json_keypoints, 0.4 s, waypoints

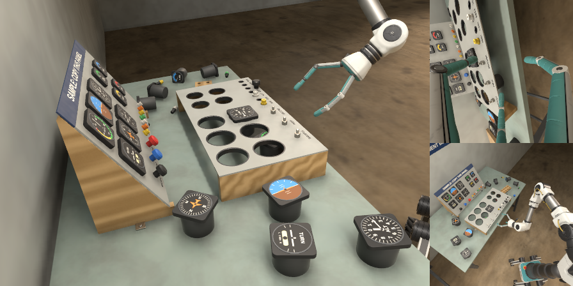R 348 -561 906, 44 -60 -66, 11 77 -63, 122, tips 0 -69 199, 58 33 199, -58 34 200. Base. Camera 1307 -242 1392, -68 -51 -53, -55 83 -8
{"arm": {"points": [295.5, -488.9, 986.2, 340.9, -616.1, 951.2, 355.9, -506.5, 861.6], "thumb": [0.0, -68.7, 199.1], "index": [57.7, 33.5, 199.3], "middle": [-58.1, 34.0, 199.6]}, "base": [0.0, 0.0, 0.000]}

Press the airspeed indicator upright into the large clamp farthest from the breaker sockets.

{"arm": {"points": [349.0, -425.8, 923.3, 420.2, -536.5, 936.5, 413.0, -497.4, 832.4], "thumb": [0.0, -52.5, 199.7], "index": [39.3, 22.5, 198.9], "middle": [-40.2, 23.2, 199.2]}, "base": [0.0, 0.1, 0.000]}
